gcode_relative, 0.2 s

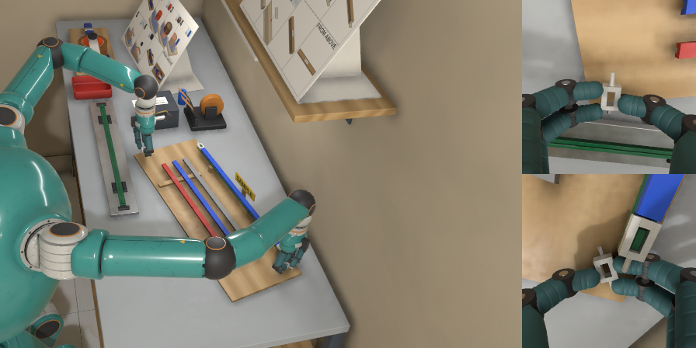R 653 -337 11, 0 -1 -100, 94 33 -1, 10, tips 0 -17 129, 12 11 131, -12 10 131. L 499 243 37, 0 0 -100, -16 -99 0, 12, tips 0 16 129, 12 -13 131, -12 -13 131. Base. Camera -171 -1181 1310, 48 60 -64, 84 -53 13

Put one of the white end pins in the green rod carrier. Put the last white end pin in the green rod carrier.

T1 G91 G1 X-3.9 Y-13.7 Z10.8 A0.0 B0.0 C0.0 S0.0
T2 G91 G1 X-13.0 Y19.6 Z1.6 A0.0 B0.0 C6.8 S0.0
